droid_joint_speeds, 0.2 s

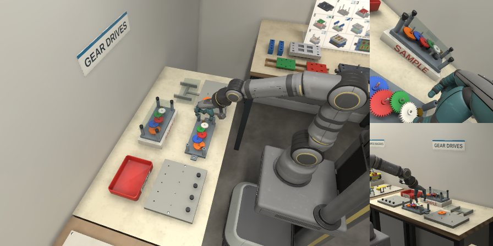R joints 3 -9 -5 125 -8 26 11, 451 -55 75, 1 0 -100, 97 -23 1, 25, tips 13 13 105, 13 65 106, 5 37 62. Torso joints 386. Base. Camera 317 586 791, 21 -62 -75, -95 -31 -1

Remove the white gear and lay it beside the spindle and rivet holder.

[0.01, 0.03, 0.05, 0.14, -0.10, -0.15, 0.15, 0.69, 0.000, 0.000, 0.000, 0.000, 0.000, 0.000, 0.000, 0.000, 0.000, 0.000, 0.000, 0.000, 0.00]
